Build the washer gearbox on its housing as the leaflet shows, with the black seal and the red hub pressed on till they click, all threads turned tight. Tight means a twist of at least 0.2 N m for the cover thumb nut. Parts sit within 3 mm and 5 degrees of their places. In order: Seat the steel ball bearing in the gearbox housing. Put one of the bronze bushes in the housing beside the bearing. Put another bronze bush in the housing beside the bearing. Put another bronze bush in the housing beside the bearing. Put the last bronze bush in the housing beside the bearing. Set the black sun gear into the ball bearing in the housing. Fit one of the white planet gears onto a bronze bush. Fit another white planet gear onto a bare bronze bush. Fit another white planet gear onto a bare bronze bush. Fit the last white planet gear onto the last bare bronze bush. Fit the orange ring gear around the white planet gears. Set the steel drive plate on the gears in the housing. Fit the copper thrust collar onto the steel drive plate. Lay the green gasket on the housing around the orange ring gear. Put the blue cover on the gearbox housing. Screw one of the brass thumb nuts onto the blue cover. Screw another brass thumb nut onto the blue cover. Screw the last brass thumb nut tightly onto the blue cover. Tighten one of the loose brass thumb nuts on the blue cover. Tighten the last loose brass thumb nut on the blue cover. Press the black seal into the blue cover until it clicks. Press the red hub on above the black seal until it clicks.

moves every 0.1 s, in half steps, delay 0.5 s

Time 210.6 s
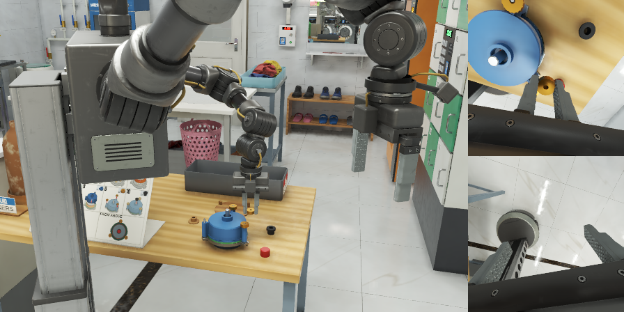C519 R555567416500600500526500403110e501482386 L511660581501600500600499500023e491566633

L444552500501436502500e477556502
L475544501501460502500e482540503
L492526501500480500500
L498510501500492500500
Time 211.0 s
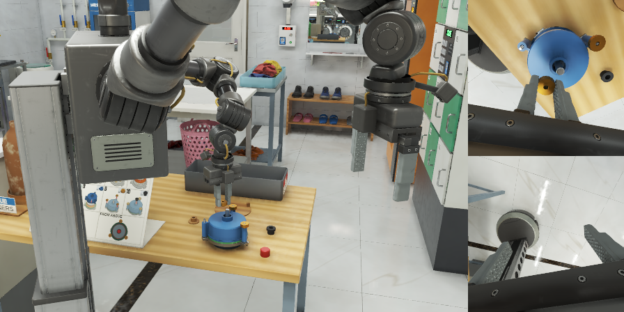C519 R555567416500600500526500403110e501482386 L489654582501600500584499555023e488561638

hold
hold
hold
L500502500
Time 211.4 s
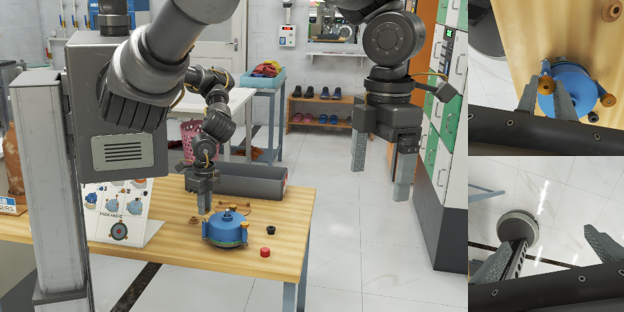C519 R555567416500600500526500403110e501482386 L477662582500600500553500585023e485570638

L500508500
L500512500
L500512500
L500512500
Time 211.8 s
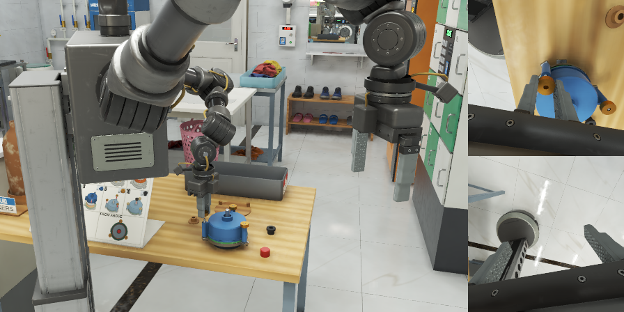C519 R555567416500600500526500403110e501482386 L477663582500600500550500587023e484571638

L500512500
L500512500
L500512500
L500510500
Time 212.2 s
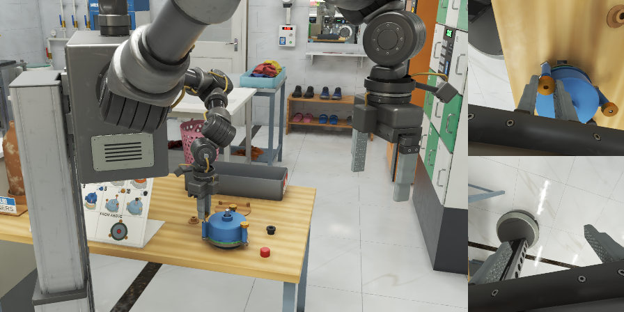C519 R555567416500600500526500403110e501482386 L477665582500600500550500587023e484572638

hold
hold
L500502500500548500504
L500502500500596500500
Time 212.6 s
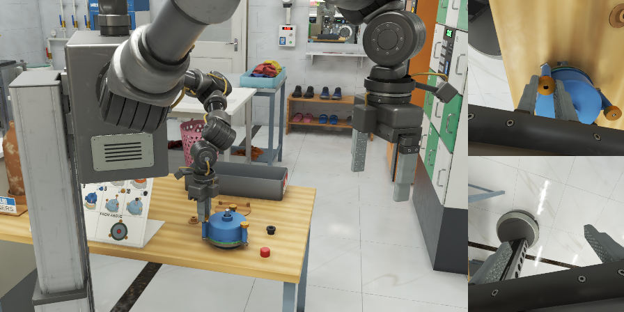C519 R555567416500600500526500403110e501482386 L477667582500600500550500587023e483573638

L500502500500628500500e506494500
L500502500500632500500
L500502500500634500500
L500502500500634500500e506494500
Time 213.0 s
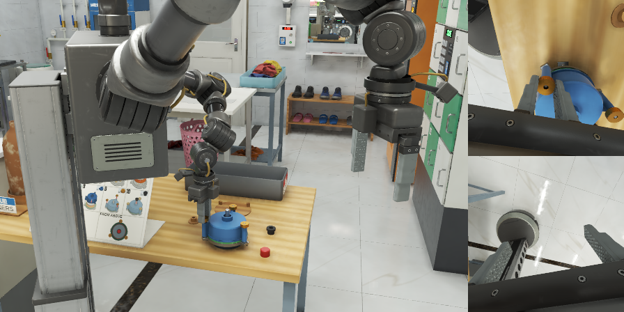C519 R555567416500600500526500403110e501482386 L477668582500600500551500586023e482574638

L500502500500632500500
L500502500500634500500
L500502500500632500500
L500502500500632500500e506494498
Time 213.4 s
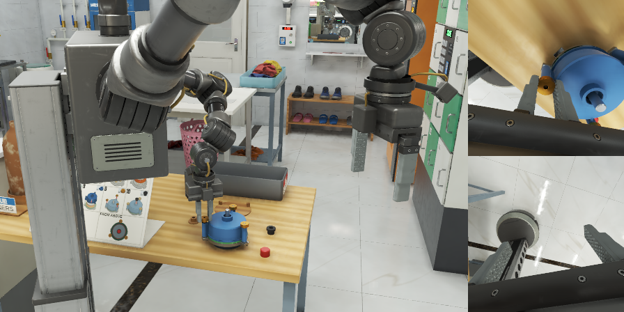C519 R555567416500600500526500403110e501482386 L477668582500600500597500523023e483573638

L500502500500634500500
L500502500500634500500
L500502500500632500500e507494497
L500502500500632500500
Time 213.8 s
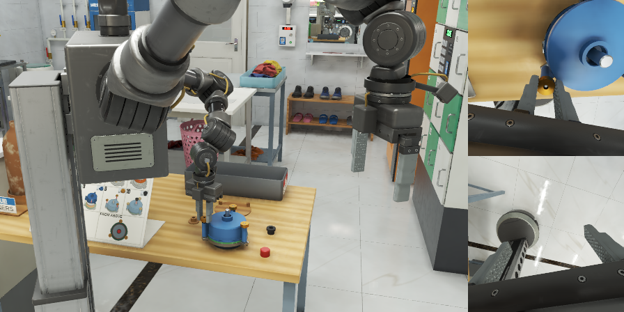C519 R555567416500600500526500403110e501482386 L477668582500600500580500440023e484572638

L500502500500634500500
L500502500500634500500
L500502500500632500500
L500502500500632500500e491510504
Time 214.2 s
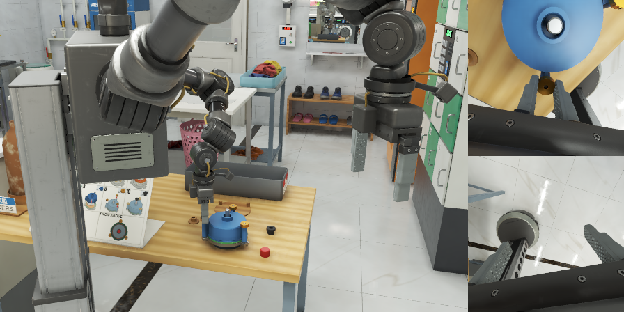C519 R555567416500600500526500403110e501482386 L477668582500600500506500400023e485571637

L500502500500632500500
L500502500500634500500
L500502500500632500500
L500502500500634500500e507494495
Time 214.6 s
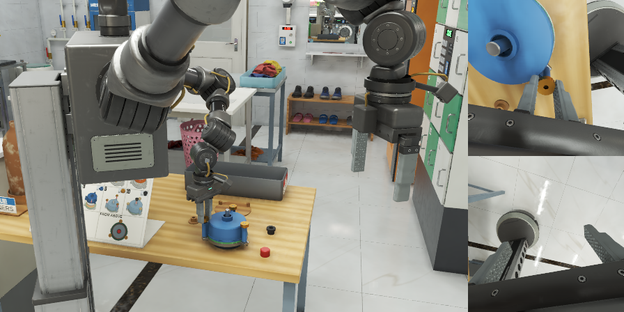C519 R555567416500600500526500403110e501482386 L477668582500600500427500432023e486570637

L500502500500632500500
L500502500500624500500
L500502500500584500500
hold
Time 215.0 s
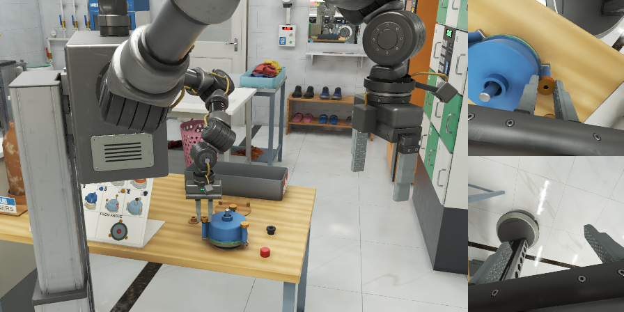C519 R555567416500600500526500403110e501482386 L477668582500600500401500511023e485571637

hold
hold
L500500500500500500500
hold
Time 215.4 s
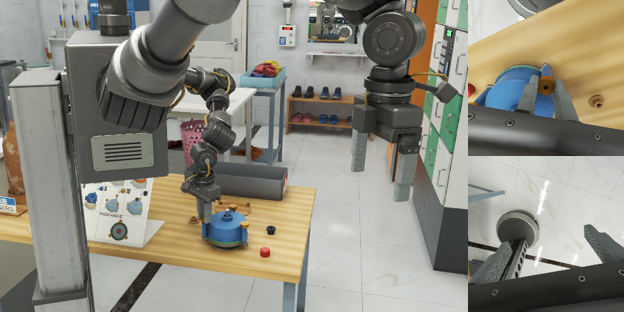C519 R555567416500600500526500403110e501482386 L477668582500600500441500581023e486570637

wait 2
L500502500499488498510
L500502500499470498500
L500502500500432500500
L501502502500396500500
L501500502500374500500
L500500500500368500500e495504504
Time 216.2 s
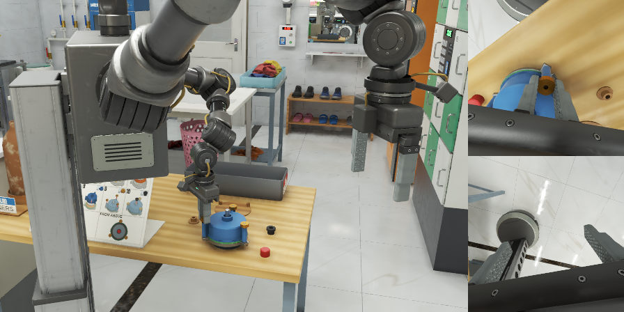C519 R555567416500600500526500403110e501482386 L477668582500600500449500586023e486570637

L499500498500368500500
L500500500500366500500
L498500501500368500500e496504501
L500500500500366500500
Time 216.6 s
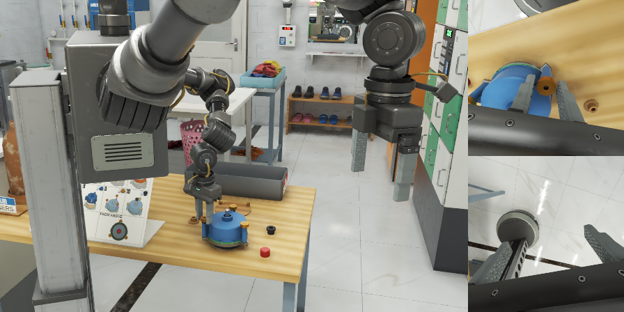C519 R555567416500600500526500403110e501482386 L477668582500600500420500560033e485571637

L499500498500366500500
L500500500500366500500
L500500500500368500500
L498500501500368500500e497502499
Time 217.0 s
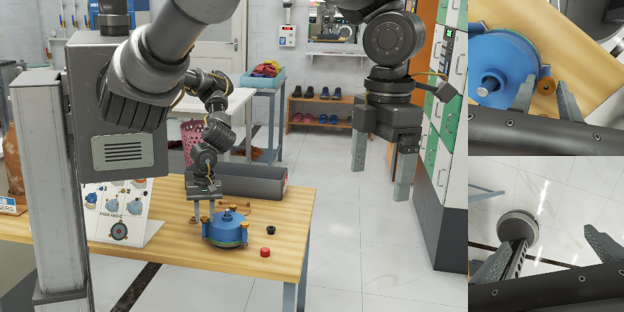C519 R555567416500600500526500403110e501482386 L477669582500600500403500477033e484573638

L500500500500366500500
L500500500500366500500
L500500500500368500500
L500500500500366500500
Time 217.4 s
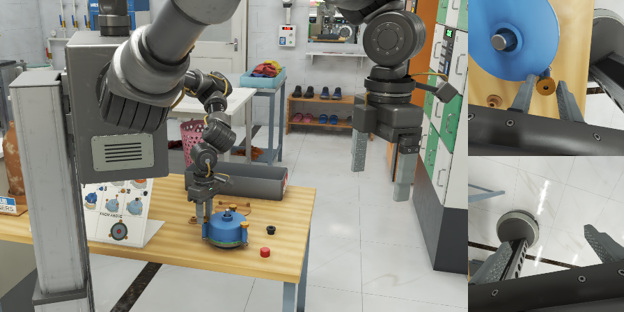C519 R555567416500600500526500403110e501482386 L477669582500600500455500411033e483574638

L500500500501366502500e499504498
L500500500501366502500
L500500500500366500500
L500500500500366500500
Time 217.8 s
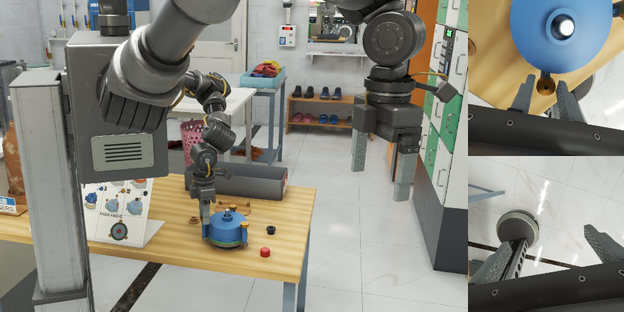C519 R555567416500600500526500403110e501482386 L477669582500600500539500408033e481574639

L500500500500368500500e496502501
L500500500500368500500
L498500501500368500500
L498500501500368500500
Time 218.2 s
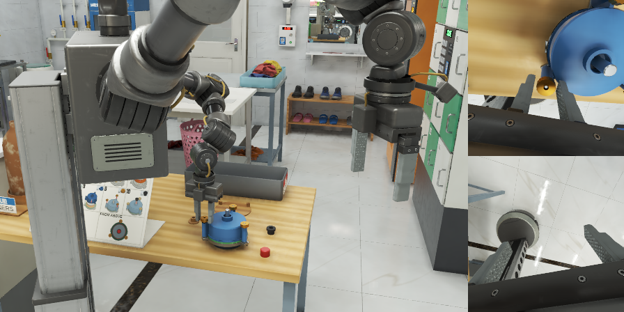C519 R555567416500600500526500403110e501482386 L477669582500600500596500471033e481576639

L500500500500368500500e498502501
L500500500500376500500
L500500500500416500500
L500500500500462500500
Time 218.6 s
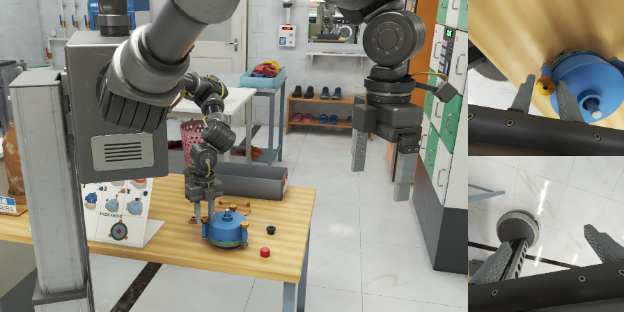C519 R555567416500600500526500403110e501482386 L477669582500600500583500555033e479577639

hold
hold
hold
L500498500498512501486
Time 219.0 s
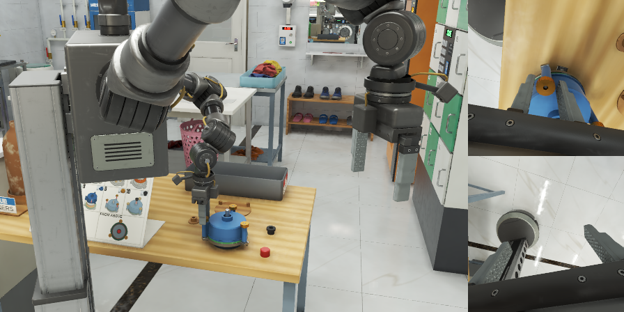C519 R555567416500600500526500403110e501482386 L477669582500600500512500599033e478577639

L499498498498528501500
L500498500500566500500
L498500501500604500500
L498500501500628500500e509492496
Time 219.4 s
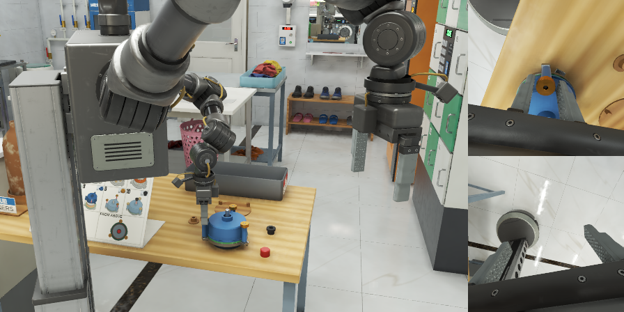C519 R555567416500600500526500403110e501482386 L477669582500600500495500600033e478578639

L498500501500632500492
L498500501500634500500
L500500500500634500500
L500500500500632500500e509494496
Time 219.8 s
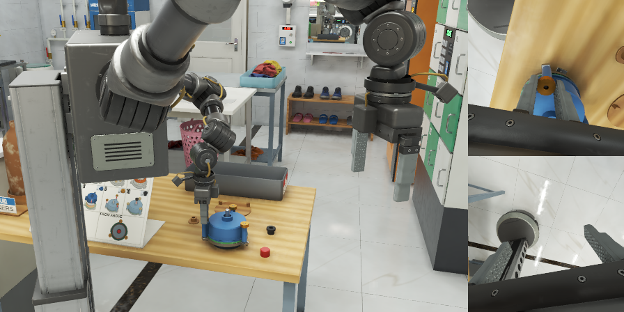C519 R555567416500600500526500403110e501482386 L477669582500600500514500599025e478578640

L500500500500632500500
L500500500500632500500
L500500500500632500500e506494498
L500500500499634498500
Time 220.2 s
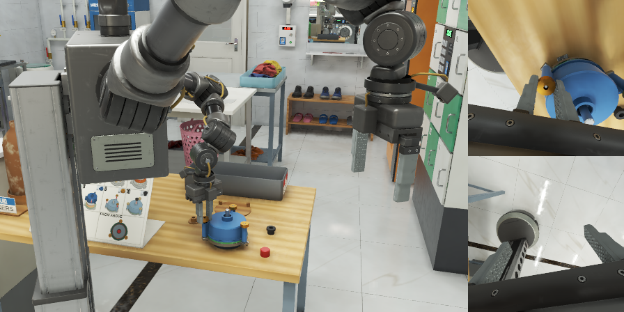C519 R555567416500600500526500403110e501482386 L477669582500600500584501555025e479577639

L500500500499632498500
L500500500500634500500e510492498
L500500500500632500500
L500500500500634500500
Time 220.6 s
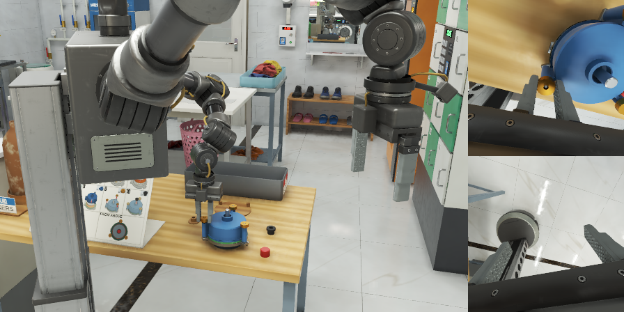C519 R555567416500600500526500403110e501482386 L477669582499600500596501472025e481576639

L500500500500634500500
L500500500500632500500e506494498
L500500500500632500500
L500500500500632500500
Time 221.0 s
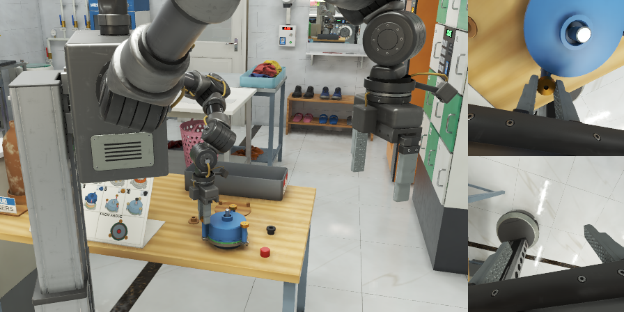C519 R555567416500600500526500403110e501482386 L477669582500600500540500408025e482575638

L500500500500632500500e506492500
L500500500500632500500
L500500500500632500500
L500500500500632500500
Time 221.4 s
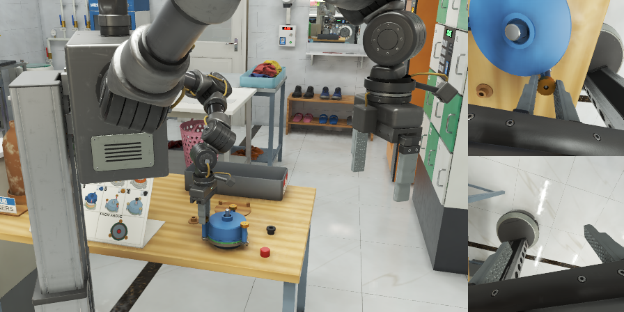C519 R555567416500600500526500403110e501482386 L477669582500600501455500411025e483574638

L500500500500632500500e506492498
L500500500500632500500
L500500500500626500500
L500500500500584500500
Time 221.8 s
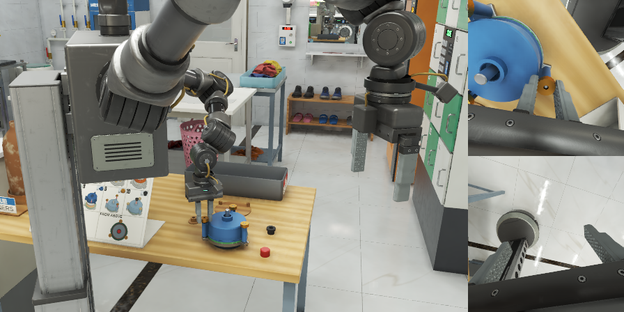C519 R555567416500600500526500403110e501482386 L477669582500600500403500477025e484572637

L500500500500540500500
hold
hold
hold
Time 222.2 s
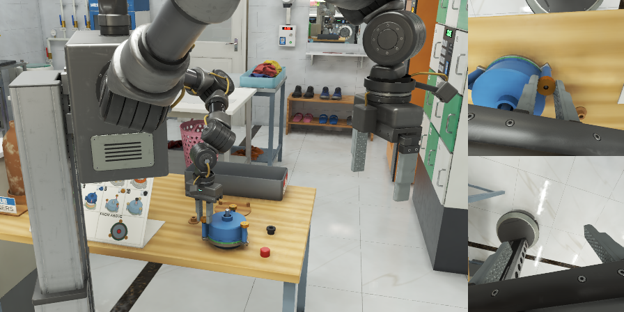C519 R555567416500600500526500403110e501482386 L477669582500600500419500559025e485571637

L500500500500488500510
L500500500500470500508
L500500500500432500500e502500499
L498500501500396500500
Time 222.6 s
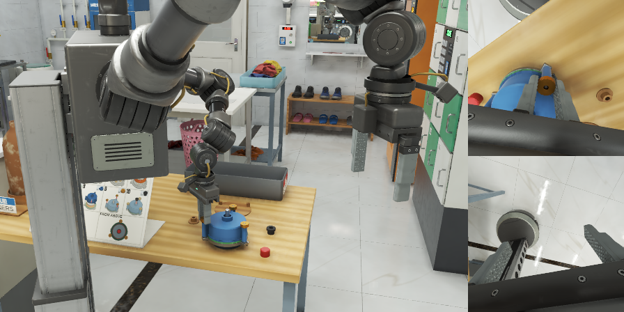C519 R555567416500600500526500403110e501482386 L477669582500600500447500585025e485571637

L498500501500374500500
L500500500500368500500
L500500500500368500500e496504501
L500500500500368500500
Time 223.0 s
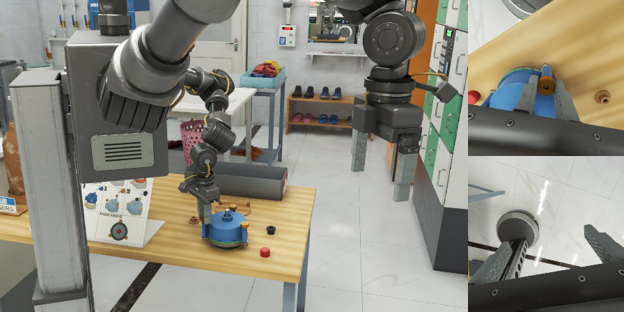C519 R555567416500600500526500403110e501482386 L477669582500600500440500580032e485571637

L500498500500368500500
L500500500500366500500e497504503
L499500498500366500500
L499500498500368500500
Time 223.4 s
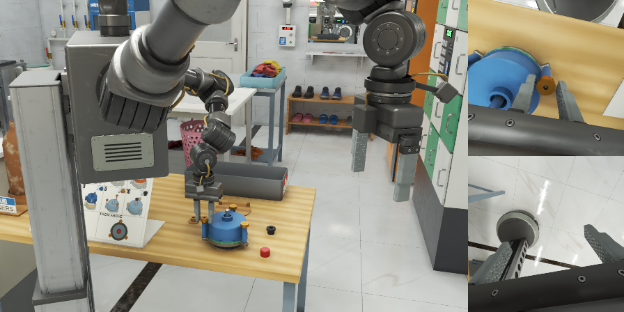C519 R555567416500600500526500403110e501482386 L477669582500600500402500518033e484572638

L499500498500366500500
L498500501500368500500e493504505
L501500502500366500500
L501500502500366500500
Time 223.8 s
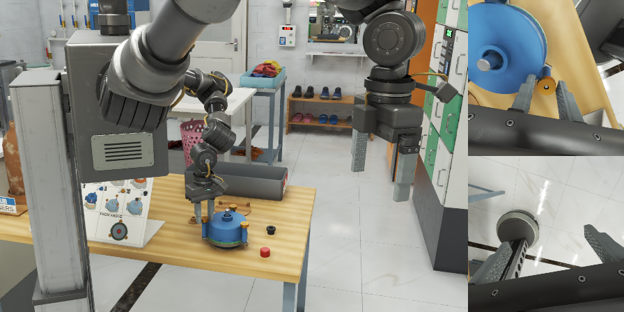C519 R555567416500600500526500403110e501482386 L477669582500600500423500436033e483573638

L500500500500366500500e496504501
L498500501500366500500
L500500500500366500500
L500500500500366500500
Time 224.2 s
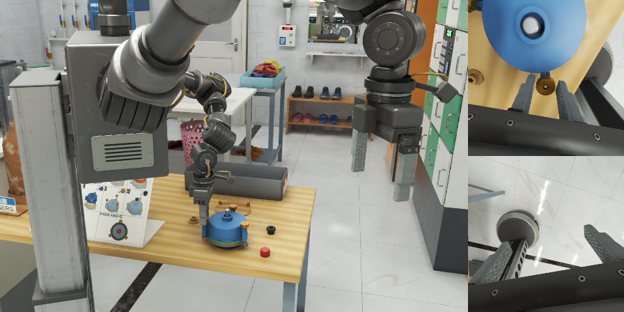C519 R555567416500600500526500403110e501482386 L477669582500600500499500400033e482574638

L500500500500366500500e499502498
L500500500500368500500
L500498500500366500500
L500500500501366502500
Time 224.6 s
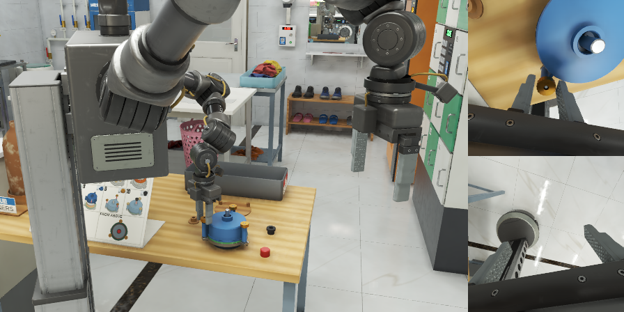C519 R555567416500600500526500403110e501482386 L477669582500600500576500435033e481575639

L499500498500368500500
L498500501500368500500
L500500500500366500500e498502501
L500500500500374500500
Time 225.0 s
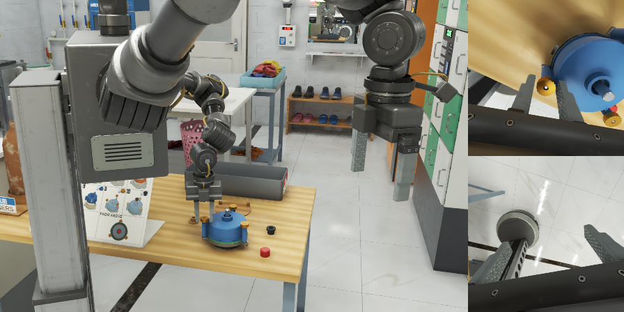C519 R555567416500600500526500403110e501482386 L477669582500600500599500517033e480576639

L500500500500414500500
L500500500500462500500
hold
hold
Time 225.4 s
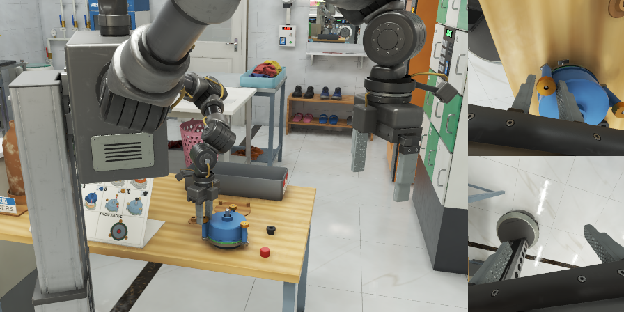C519 R555567416500600500526500403110e501482386 L477669582500600500550500586033e478578639

hold
L500498500500512500486
L500498500500530500500
L500500500500568500500
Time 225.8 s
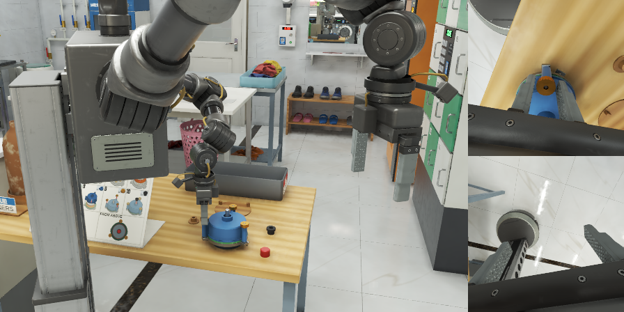C519 R555567416500600500526500403110e501482386 L477669582500600500493500600033e478578639

L498500501500604500500
L498500501500626500500e506492500
L498500501500630500492
L498500501500632500500
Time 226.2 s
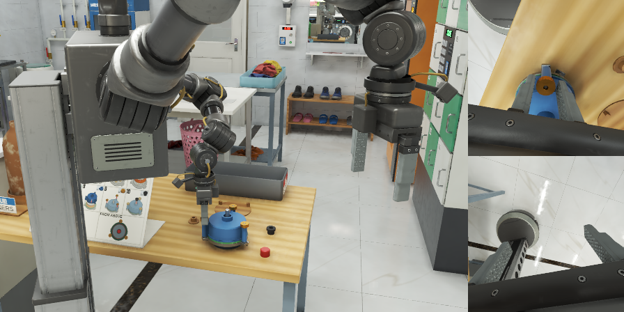C519 R555567416500600500526500403110e501482386 L477669582500600500495500600033e478578639

L498500501500634500500
L498500501500634500500e509492496
L498500501500632500500
L498500501500632500500
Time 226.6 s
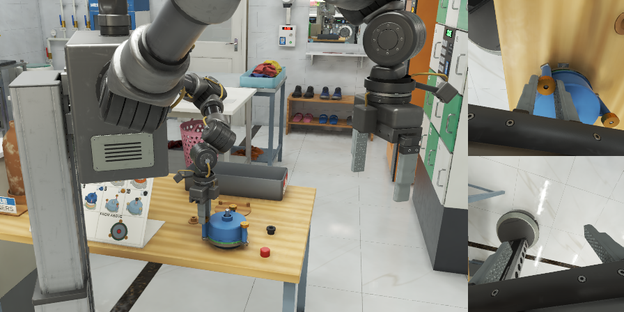C519 R555567416500600500526500403110e501482386 L477669582500600500551500586025e479578639

L500500500500632500500
L500500500500634500500e509492495
L500500500500634500500
L500500500500634500500
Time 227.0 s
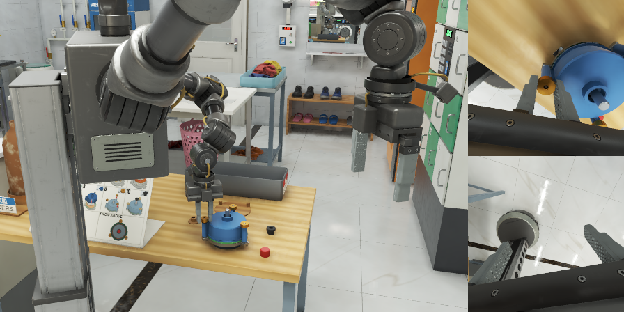C519 R555567416500600500526500403110e501482386 L477669582500600500599500516025e480576639

L500500500500634500500
L500500500500632500500e507494497
L500500500500634500500
L500500500500632500500
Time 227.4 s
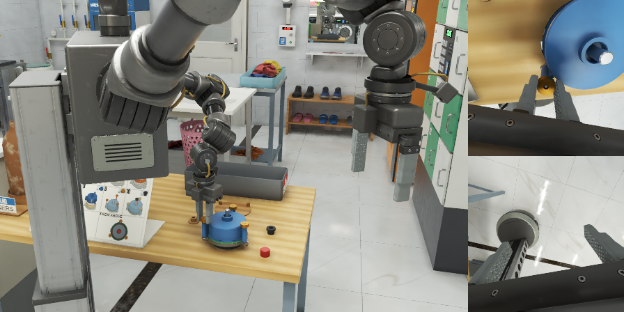C519 R555567416500600500526500403110e501482386 L477669582500600500576500435025e481575639

L500500500500634500500e506494498
L500500500500634500500
L500500500500634500500
L500500500500634500500e506494498
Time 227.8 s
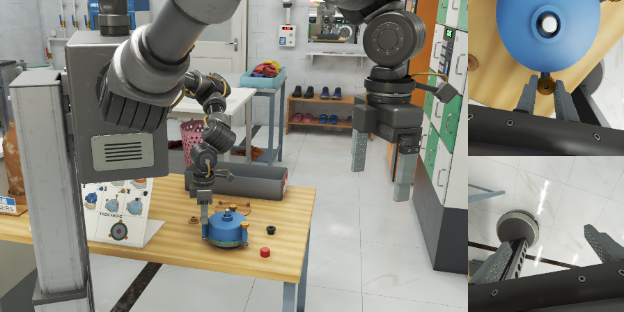C519 R555567416500600500526500403110e501482386 L477669582500600500498500400025e482574638

L500500500500636500500
L500500500500636500500e510490498
L500500500500632500500
L500500500500632500500
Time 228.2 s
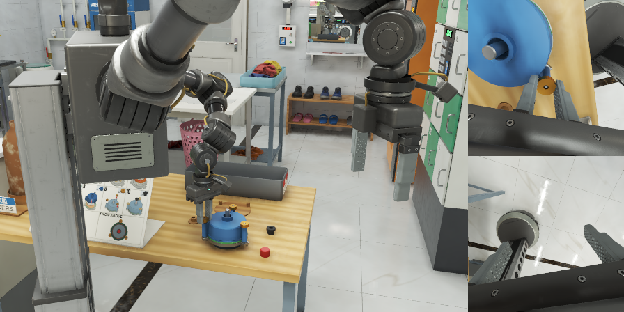C519 R555567416500600500526500403110e501482386 L477669582500600500422500437025e483573638

L499500498500626500500
L499500498500586500500e506494500
hold
hold
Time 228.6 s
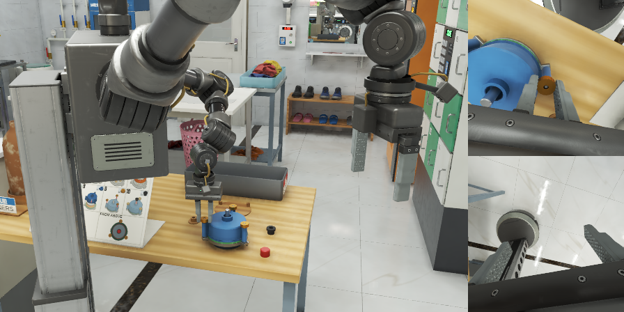C519 R555567416500600500526500403110e501482386 L477669582500600500402500520025e484572637

hold
hold
L498500501498488501510
L498500501498470501508
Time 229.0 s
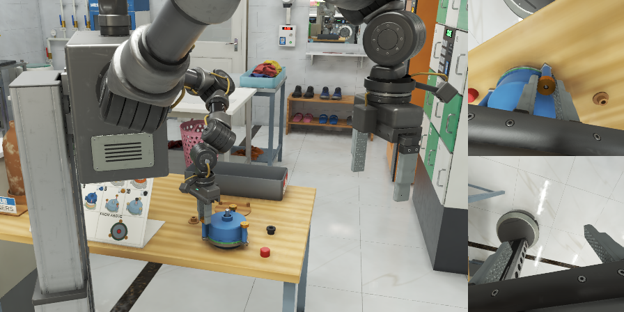C519 R555567416500600500526500403110e501482386 L477669582500600500444500583025e485571637

L498500501500432500500
L500500500500398500500
L500500500500374500500e496504501
L500500500500368500500
L500500500500368500500
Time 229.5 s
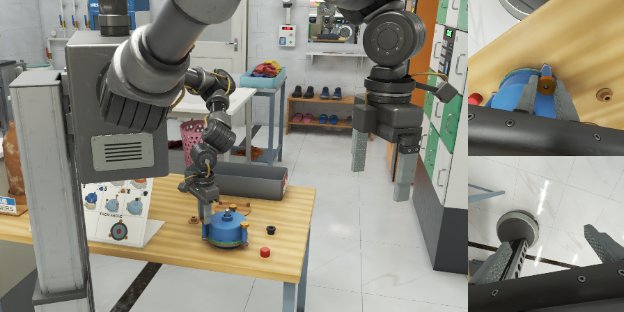C519 R555567416500600500526500403110e501482386 L477669582500600500445500584025e485571637

L500500500500366500500
L500500500500366500500e496504501
L500500500500366500500
L500500500500366500500
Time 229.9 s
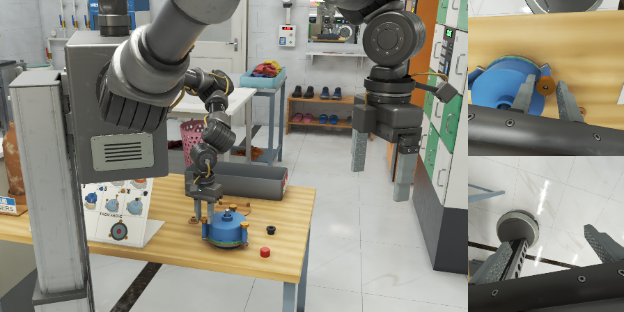C519 R555567416500600500526500403110e501482386 L477669582500600500408500540033e484572638

L500500500500368500500
L500500500500366500500e496506500
L500500500500368500500
L500500500500366500500
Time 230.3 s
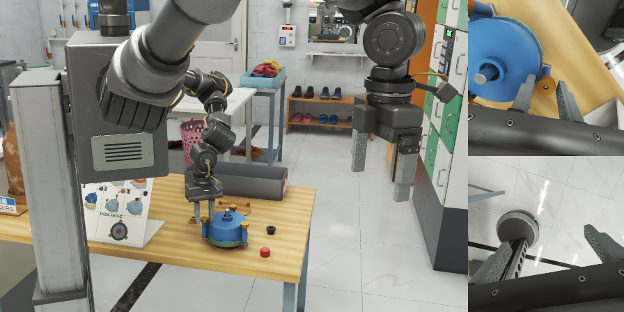C519 R555567416500600500526500403110e501482386 L477669582500600500410500455033e483573638

L498500501500368500500e499502498
L498500501500368500500
L500500500500368500500
L500500500501368502500
